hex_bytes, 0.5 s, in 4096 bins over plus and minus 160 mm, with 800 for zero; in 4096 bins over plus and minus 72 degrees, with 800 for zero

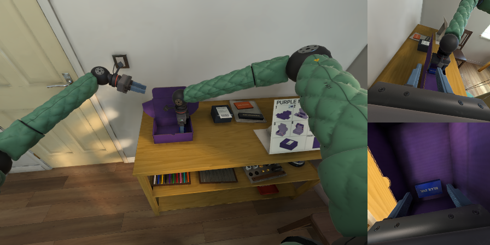R -14 602 611, 0 100 0, -10 0 99, 88. L -218 382 676, 92 40 8, 10 -3 -99, 36. Camera 1461, 0 68 73, 100 0 0

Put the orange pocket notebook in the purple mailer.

50A7E85AB800800800200804801805800800800AB7
